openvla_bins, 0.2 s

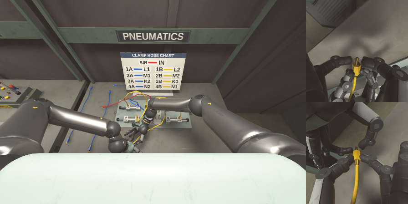R -128 272 690, -50 87 -4, -66 -35 66, 8, tips 0 -14 144, 23 88 141, 0 12 146, -23 85 143. L -150 302 686, 7 44 90, -75 -57 34, 15, tips 0 17 129, 23 -101 131, 0 -16 130, -23 -101 130. Base. Head 0 57. Camera 818, 0 -54 -84

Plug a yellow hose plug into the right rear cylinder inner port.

128 128 128 128 128 128 0 128 128 128 128 128 128 128 128 128 128 128 128 125 129 126 128 128 128 31 128 128 128 128 128 127 128 128 128 128 127 128 128 128 128 128 128
